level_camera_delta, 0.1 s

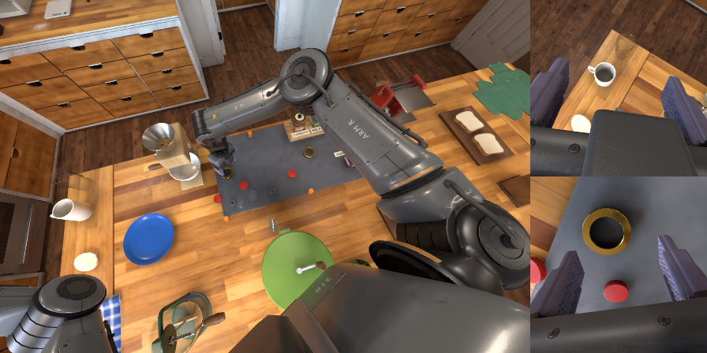R -164 688 321, 0 100 0, 54 0 84, 74. L -698 266 51, -45 70 55, 77 0 64, 94. Base. Head -39 69. Camera 1689, 0 93 36, 100 0 0

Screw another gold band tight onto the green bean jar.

R489513492500482500500 L500500500 B500500500
